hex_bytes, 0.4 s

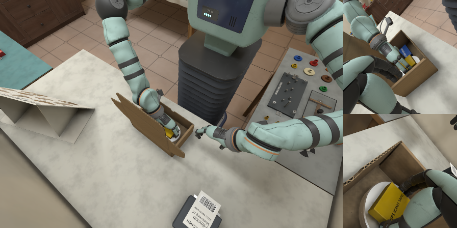R -20 644 287, 0 100 1, 78 0 -63, 51, tips 13 8 105, 18 71 105, 4 72 106. L 125 520 190, -1 100 0, 83 1 -56, 66, tips 13 0 104, 18 -78 105, 3 -79 105. Base. Camera 684, -2 87 49, 100 2 0

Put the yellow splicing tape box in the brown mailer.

7FA7EA8078008008008D58008008008008008008008008008017EC80E8008008002DC800800800800800800800800800800800800
